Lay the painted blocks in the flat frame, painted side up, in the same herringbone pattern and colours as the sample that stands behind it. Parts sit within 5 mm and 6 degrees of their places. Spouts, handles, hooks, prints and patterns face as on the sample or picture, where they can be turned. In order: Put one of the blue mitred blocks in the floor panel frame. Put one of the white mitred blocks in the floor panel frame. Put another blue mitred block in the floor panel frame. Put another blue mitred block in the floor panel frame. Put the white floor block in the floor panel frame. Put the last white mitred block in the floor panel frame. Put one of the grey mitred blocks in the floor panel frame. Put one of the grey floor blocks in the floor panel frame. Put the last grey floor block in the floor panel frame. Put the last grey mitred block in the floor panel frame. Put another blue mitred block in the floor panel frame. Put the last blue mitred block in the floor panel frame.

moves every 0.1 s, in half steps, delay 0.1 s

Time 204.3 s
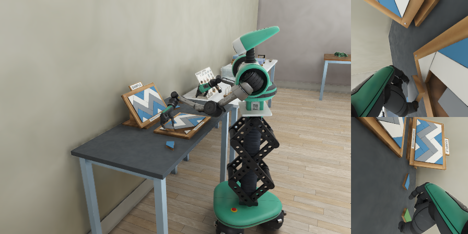C520 R551664822476577559408500462039t515509624i515584626m507543574r490540566l479539559e664643794 L485674685525573436596486523028t514482624i515424625m506455563r490457556l478458551e558639663

L499500497 B501468519
B501474516
B501480512
B500486508
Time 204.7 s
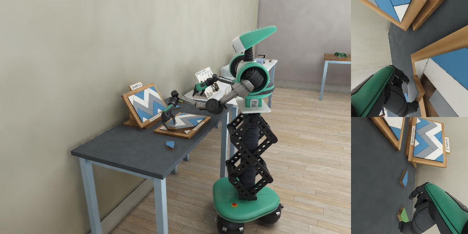C520 R545664831472577558410500457039t515509624i515584626m507543574r490540566l479539559e660643808 L487674690529573438595486528028t514482624i515424625m506455563r490457556l478458551e561639671

Lt502481497 B500492504
hold
hold
hold
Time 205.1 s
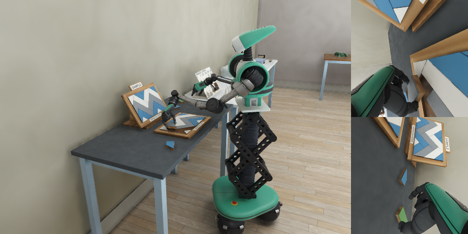C520 R544664833472577558410500456039t515509624i515584626m507543574r490540566l479539559e659643811 L487674692529573438595486529028t514482624i515424625m506455563r490457556l478458551e561639673

hold
hold
hold
L503508502
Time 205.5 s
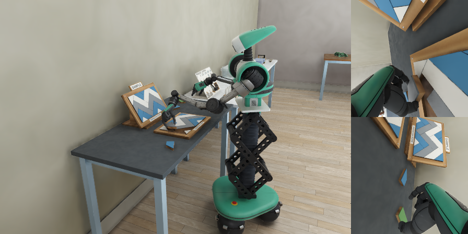C520 R544664832472577558410501456039t515509624i515584626m507543574r490540566l479539559e659643810 L487675691529573438595486529028t515482624i515424625m506455563r490457556l478458551e561639673

L506518501e501504494
L504520500e499500493
L500514500e497496494
L496508502e495492497
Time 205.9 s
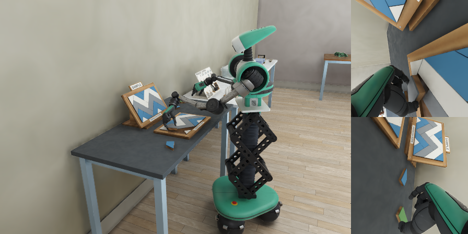C520 R544664832472577558410501456039t515509624i515584626m507543574r490540566l479539559e659644810 L488678691529573438595486529028t515482624i515424625m506455563r490457556l478458551e561639672

L495502502501500503500e494494499
L496500502500500504500e496496495
L502502501498500508500e499502490
L504504500496500516500e507510488
